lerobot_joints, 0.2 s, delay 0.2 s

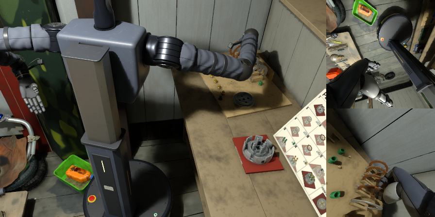R joints 43 58 -37 67 68 -43 -34, 651 -532 923, 23 -30 -93, 91 41 9, 8, tips 15 30 125, 15 63 125, 6 44 74, -10 40 66, -22 39 59. L joints 75 122 -126 118 106 -81 37, 11 377 912, -63 -77 -9, -1 -11 99, 96, tips 15 12 123, 21 -106 124, 4 -106 125, -13 -107 122, -28 -104 102. Torso joints 732. Base. Camera -802 -437 1798, 70 19 -69, 25 -97 -1
{"right_j1.pos": 43.2, "right_j2.pos": 58.0, "right_j3.pos": -37.5, "right_j4.pos": 66.8, "right_j5.pos": 67.5, "right_j6.pos": -43.5, "right_j7.pos": -33.8, "right_grip.pos": 9, "right_thumb_x.pos": 14.8, "right_thumb_y.pos": 30.1, "right_thumb_z.pos": 124.5, "right_index_x.pos": 15.2, "right_index_y.pos": 62.9, "right_index_z.pos": 125.0, "right_middle_x.pos": 6.3, "right_middle_y.pos": 43.9, "right_middle_z.pos": 74.2, "right_ring_x.pos": -9.9, "right_ring_y.pos": 40.4, "right_ring_z.pos": 65.9, "right_little_x.pos": -21.7, "right_little_y.pos": 39.0, "right_little_z.pos": 59.4, "left_j1.pos": 75.1, "left_j2.pos": 122.3, "left_j3.pos": -126.0, "left_j4.pos": 118.3, "left_j5.pos": 105.6, "left_j6.pos": -81.3, "left_j7.pos": 37.0, "left_grip.pos": 100, "left_thumb_x.pos": 15.1, "left_thumb_y.pos": 12.0, "left_thumb_z.pos": 123.1, "left_index_x.pos": 21.1, "left_index_y.pos": -105.7, "left_index_z.pos": 124.2, "left_middle_x.pos": 4.0, "left_middle_y.pos": -106.2, "left_middle_z.pos": 125.3, "left_ring_x.pos": -12.5, "left_ring_y.pos": -106.9, "left_ring_z.pos": 121.5, "left_little_x.pos": -28.1, "left_little_y.pos": -104.4, "left_little_z.pos": 102.2, "t1.pos": 731.6, "forward.pos": 0.0, "left.pos": 0.0, "turn_left.pos": 0.0}

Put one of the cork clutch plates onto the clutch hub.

{"right_j1.pos": 43.2, "right_j2.pos": 58.0, "right_j3.pos": -37.5, "right_j4.pos": 66.9, "right_j5.pos": 67.3, "right_j6.pos": -43.4, "right_j7.pos": -33.6, "right_grip.pos": 0, "right_thumb_x.pos": 14.8, "right_thumb_y.pos": 36.1, "right_thumb_z.pos": 124.5, "right_index_x.pos": 15.2, "right_index_y.pos": 58.9, "right_index_z.pos": 126.0, "right_middle_x.pos": 6.2, "right_middle_y.pos": 43.3, "right_middle_z.pos": 74.1, "right_ring_x.pos": -10.0, "right_ring_y.pos": 40.0, "right_ring_z.pos": 66.0, "right_little_x.pos": -21.0, "right_little_y.pos": 39.0, "right_little_z.pos": 59.5, "left_j1.pos": 75.1, "left_j2.pos": 122.3, "left_j3.pos": -126.0, "left_j4.pos": 118.3, "left_j5.pos": 105.6, "left_j6.pos": -81.3, "left_j7.pos": 37.0, "left_grip.pos": 100, "left_thumb_x.pos": 15.1, "left_thumb_y.pos": 12.0, "left_thumb_z.pos": 123.1, "left_index_x.pos": 21.1, "left_index_y.pos": -105.7, "left_index_z.pos": 124.2, "left_middle_x.pos": 4.0, "left_middle_y.pos": -106.2, "left_middle_z.pos": 125.3, "left_ring_x.pos": -12.5, "left_ring_y.pos": -106.9, "left_ring_z.pos": 121.5, "left_little_x.pos": -28.1, "left_little_y.pos": -104.4, "left_little_z.pos": 102.2, "t1.pos": 731.6, "forward.pos": 0.1, "left.pos": 0.0, "turn_left.pos": 0.0}
